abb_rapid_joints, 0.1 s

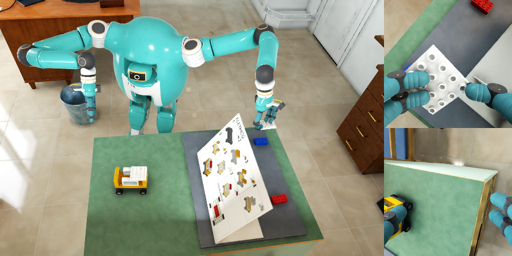R joints 81 62 -50 136 -110 92 57, 418 -125 1020, 45 13 -88, -75 -48 -45, 99, tips 0 -59 146, 12 58 147, -12 58 147. L joints 87 127 -73 107 -83 82 -28, 320 611 1091, 17 26 -95, 86 -51 1, 36, tips 0 27 130, 12 -27 131, -12 -27 131. Torso joints 469. Base. Camera 1182 430 1964, -65 -9 -75, -22 97 8
T_ROB_R: MoveAbsJ [80.7,62.5,-50.2,136.0,-109.5,92.4,57.3], vmax, fine, tool0;
T_ROB_R: g_MoveTo 99.2;
T_ROB_R: Set_thumb [0.0,-58.7,145.7];
T_ROB_R: Set_index [11.5,57.6,146.7];
T_ROB_R: Set_middle [-11.5,57.6,146.7];
T_ROB_L: MoveAbsJ [86.9,126.9,-73.4,106.9,-83.0,81.7,-27.7], vmax, fine, tool0;
T_ROB_L: g_MoveTo 36.3;
T_ROB_L: Set_thumb [0.0,26.8,129.6];
T_ROB_L: Set_index [11.5,-26.7,130.6];
T_ROB_L: Set_middle [-11.5,-26.6,131.0];
Set_torso [468.7];
Set_base [0.0,0.0,0.0];

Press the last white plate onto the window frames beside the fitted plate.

T_ROB_R: MoveAbsJ [80.6,62.4,-50.3,135.9,-109.6,92.3,57.2], vmax, fine, tool0;
T_ROB_R: g_MoveTo 99.8;
T_ROB_R: Set_thumb [0.0,-59.0,145.6];
T_ROB_R: Set_index [11.5,57.9,146.6];
T_ROB_R: Set_middle [-11.5,57.9,146.6];
T_ROB_L: MoveAbsJ [88.3,123.9,-66.3,104.7,-85.3,86.5,-34.4], vmax, fine, tool0;
T_ROB_L: g_MoveTo 21.6;
T_ROB_L: Set_thumb [0.0,20.0,126.5];
T_ROB_L: Set_index [11.5,-21.6,128.5];
T_ROB_L: Set_middle [-11.5,-20.5,128.7];
